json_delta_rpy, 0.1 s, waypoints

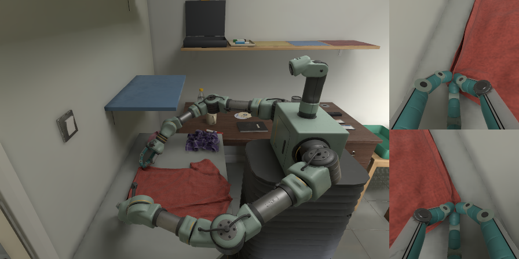R 736 -124 820, 53 52 -67, 70 -71 0, 1, tips 0 -8 148, 7 6 148, -7 5 148. L 736 183 820, 51 -54 -67, -73 -68 0, 0, tips 0 5 148, 10 -6 149, -6 -3 149. Base. Camera 411 806 1543, 5 -88 -48, -100 -5 -2

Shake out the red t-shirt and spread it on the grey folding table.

{"right": {"position": {"x": 1.3, "y": -0.1, "z": -1.7}, "rotation": {"roll": -0.1, "pitch": -0.2, "yaw": 0.1}, "grip": 0.23, "thumb": {"thumb_x": 0.0, "thumb_y": 27.0, "thumb_z": -18.3}, "index": {"index_x": -31.2, "index_y": -20.5, "index_z": -27.9}, "middle": {"middle_x": 31.3, "middle_y": -18.6, "middle_z": -28.0}}, "left": {"position": {"x": 1.9, "y": -0.2, "z": -1.4}, "rotation": {"roll": -0.2, "pitch": 0.1, "yaw": 0.0}, "grip": 0.29, "thumb": {"thumb_x": 0.0, "thumb_y": -28.0, "thumb_z": -18.8}, "index": {"index_x": -36.6, "index_y": 20.3, "index_z": -29.9}, "middle": {"middle_x": 34.8, "middle_y": 20.3, "middle_z": -31.9}}, "base": {"forward": 0.8, "left": 0.0, "turn_left": 0.0}}
